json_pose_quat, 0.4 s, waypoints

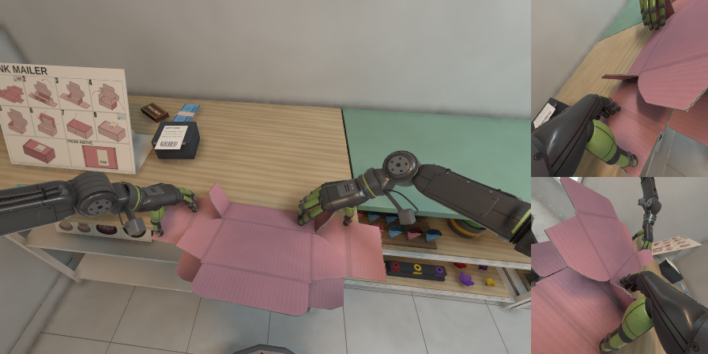R 452 -100 23, -1 16 -99, -15 97 16, 96, tips 14 -14 122, 22 108 123, 4 106 125, -13 106 121, -28 104 102. L 418 279 16, 1 -2 -100, -81 59 -2, 86, tips 15 4 124, 21 -96 125, 4 -97 125, -12 -96 122, -27 -96 107. Base. Head 7 48. Camera 97 8 571, 66 8 -74, 12 -99 0
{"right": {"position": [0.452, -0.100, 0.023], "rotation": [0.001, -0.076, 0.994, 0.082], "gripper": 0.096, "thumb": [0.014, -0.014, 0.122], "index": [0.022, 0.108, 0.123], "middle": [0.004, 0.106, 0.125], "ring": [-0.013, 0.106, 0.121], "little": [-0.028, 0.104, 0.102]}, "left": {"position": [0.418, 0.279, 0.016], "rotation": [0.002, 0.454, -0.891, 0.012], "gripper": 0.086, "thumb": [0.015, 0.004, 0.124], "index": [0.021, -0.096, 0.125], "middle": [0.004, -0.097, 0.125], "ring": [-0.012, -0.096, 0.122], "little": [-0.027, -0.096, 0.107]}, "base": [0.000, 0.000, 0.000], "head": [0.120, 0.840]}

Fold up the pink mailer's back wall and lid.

{"right": {"position": [0.472, -0.101, 0.003], "rotation": [-0.001, -0.089, 0.995, 0.042], "gripper": 0.091, "thumb": [0.016, -0.010, 0.123], "index": [0.027, 0.091, 0.128], "ring": [-0.013, 0.107, 0.121], "little": [-0.028, 0.105, 0.102]}, "left": {"position": [0.443, 0.280, 0.003], "rotation": [0.006, 0.458, -0.889, 0.015], "gripper": 0.071, "thumb": [0.021, -0.009, 0.126], "middle": [0.004, -0.093, 0.126], "little": [-0.028, -0.096, 0.106]}, "base": [-0.026, 0.000, -0.001]}
